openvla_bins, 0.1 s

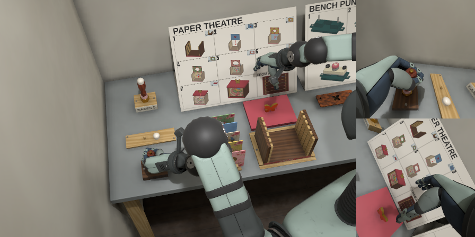R 282 -132 1168, 8 57 82, -51 -68 52, 81, tips 13 -10 103, 18 89 104, 3 90 105, -11 90 102. L -88 102 1125, -30 -31 90, 87 -47 13, 0, tips 14 -36 102, 20 -42 104, 5 -39 101, -9 -38 49. Base. Camera 1856, -8 -57 -82

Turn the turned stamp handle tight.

128 128 128 128 128 128 255 128 128 128 128 128 128 128 128 128 128 128 128 130 128 127 129 139 145 0 127 130 130 129 126 129 128 126 130 128 128 128 128 128 128
